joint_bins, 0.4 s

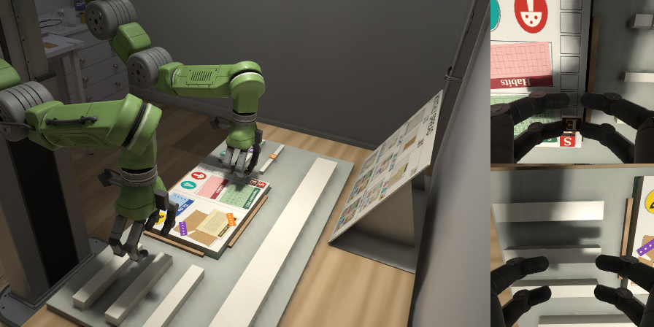R joints 6 5 47 57 127 139 30, 549 -246 103, 0 0 -100, -1 100 0, 47, tips 18 -31 131, 18 32 131, -18 32 130, -18 -31 131. L joints -8 16 23 65 133 131 51, 563 133 52, 0 0 -100, -1 100 0, 10, tips 19 16 129, 18 -11 128, -18 -16 131, -18 16 131. Torso joints 750. Base. Camera 946 -702 657, -35 77 -53, 90 43 5

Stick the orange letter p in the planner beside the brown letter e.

128 128 128 128 128 128 128 96 128 128 128 128 128 128 128 128 128 128 128 128 153 129 128 125 130 122 106 21 128 128 128 128 128 128 128 128 128 128 128 128 128 128 128 128
